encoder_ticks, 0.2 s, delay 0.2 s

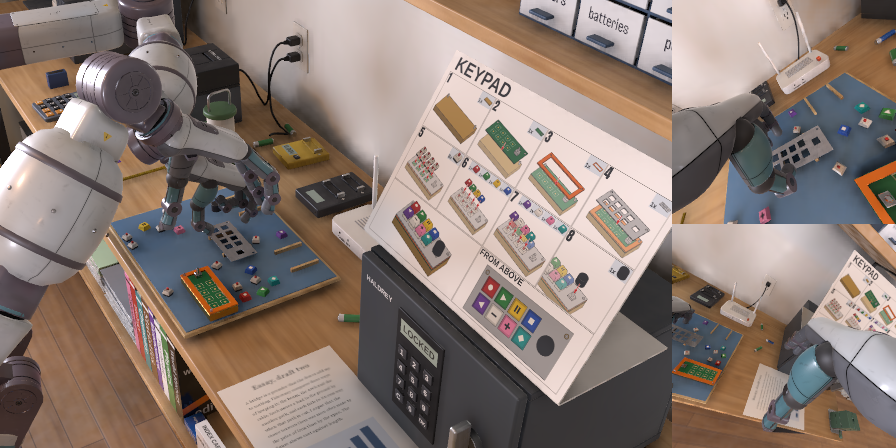R joints 12 78 68 122 88 -98 21, 498 -546 340, 0 0 -100, 100 0 0, 119, tips 21 -14 152, 30 130 154, 6 130 155. L joints 128 6 -96 113 56 -99 114, 604 -205 63, 0 0 -100, -99 -14 0, 37, tips 23 -19 142, 23 -97 144, 8 -54 93. Torso joints 277. Camera 243 -1536 1018, 34 75 -57, 92 -40 1
2184,2935,2826,3431,3055,927,2281,119,21,-14,152,30,130,154,6,130,155,3508,2121,950,3337,2684,919,3348,37,23,-19,142,23,-97,144,8,-54,93,277

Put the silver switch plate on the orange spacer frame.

2184,2935,2826,3431,3054,928,2281,119,21,-14,152,30,130,154,6,130,155,3507,2117,950,3332,2688,916,3346,37,23,-19,141,23,-97,143,8,-55,93,277
